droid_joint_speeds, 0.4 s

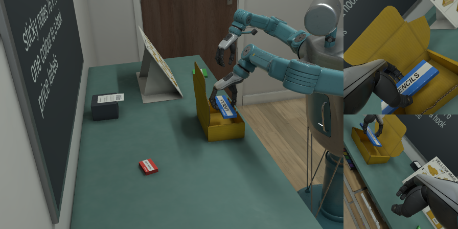R joints 74 91 -32 127 95 -75 19, 458 -349 956, 0 0 -100, 94 35 0, 25, tips 15 27 125, 21 66 125, 4 67 125. L joints 128 19 -97 105 70 -82 88, 569 26 926, 2 0 -100, -100 0 -2, 47, tips 15 -12 124, 21 -74 125, 4 -74 125. Torso joints 140. Base. Camera 903 1330 1582, -9 -89 -46, -99 13 -6

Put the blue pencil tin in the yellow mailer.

[0.00, 0.00, 0.00, 0.00, 0.00, 0.00, 0.00, 0.74, 0.000, 0.000, 0.000, 0.000, 0.000, 0.000, 0.000, 0.000, 0.000, -0.04, -0.16, 0.02, -0.13, -0.01, -0.02, 0.02, 0.67, 0.000, 0.000, 0.000, 0.000, 0.000, 0.000, 0.000, 0.000, 0.000, 0.000, 0.000, 0.000, 0.000]
